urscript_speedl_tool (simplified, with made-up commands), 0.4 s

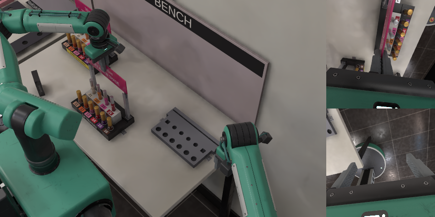R 167 1152 654, 0 100 0, 63 0 -78, 110. L -243 1198 1147, 0 100 0, -73 0 -69, 2. Camera 1434, -2 78 62, 100 3 0

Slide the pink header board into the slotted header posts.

right: speedl(in_tool([0.000, 0.000, 0.000, 0.00, 0.00, 0.00]), a=5)
right: rq_move(0)
left: speedl(in_tool([0.000, 0.000, 0.012, 0.00, 0.00, 0.00]), a=5)
left: rq_move(255)
